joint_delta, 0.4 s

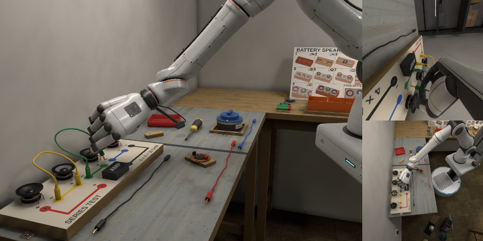R joints 10 42 95 -57 -38 -5, 852 -34 881, 73 -24 -64, 38 92 8, 0, tips 25 52 154, 27 79 157, 9 64 89, -15 61 79, -32 60 72. Torso joints 504. Base. Camera 641 865 1232, -4 -96 -29, -100 4 -2

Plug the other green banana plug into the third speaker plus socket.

R501502500502500496501t502509496i501491496m500500500r501500500l501500501 B500500500
